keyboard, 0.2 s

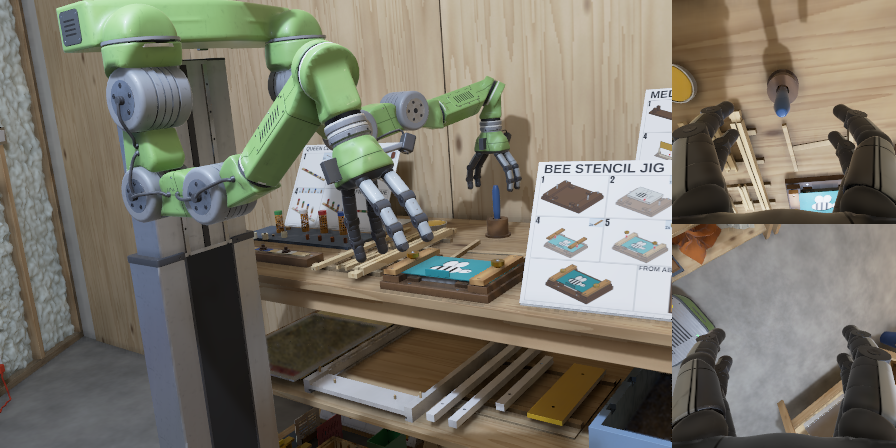R 53 215 875, 26 94 -22, 34 -30 -89, 126, tips 18 -74 147, 18 74 147, -18 74 147, -18 -74 147. L 411 311 1834, -1 100 0, 67 0 -74, 111, tips 18 63 147, 18 -64 147, -18 -64 147, -18 64 147. Base. Camera 461, -2 20 98, 100 10 0

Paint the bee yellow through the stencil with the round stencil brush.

L> a1 f7 x14 thumb 0 -5 0 index 0 7 0 middle 0 7 0 ring 0 -7 0
